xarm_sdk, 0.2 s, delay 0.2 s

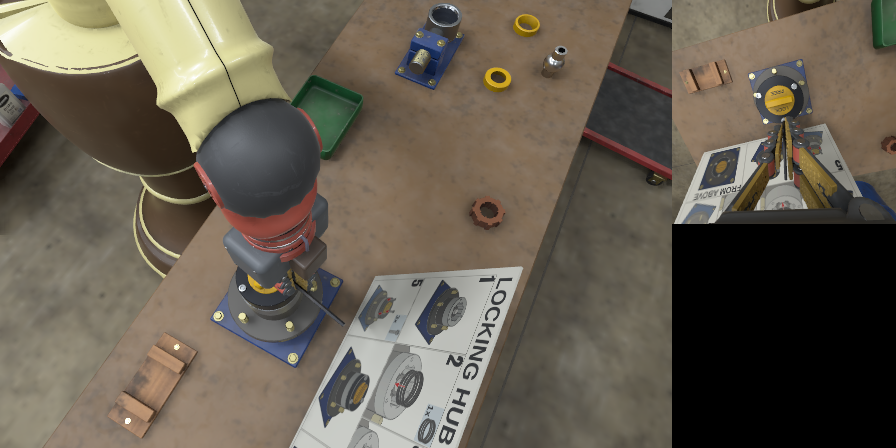R 526 -353 189, 0 -1 -100, 33 94 -1, 4. Camera 629 -487 726, -13 38 -91, 94 35 1
arm.set_servo_cartesian([526.3, -353.2, 189.2, -179.4, 0.2, 160.5])
arm.set_gripper_position(26)

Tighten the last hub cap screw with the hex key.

arm.set_servo_cartesian([525.4, -347.8, 189.2, -179.4, -0.5, 211.1])
arm.set_gripper_position(0)
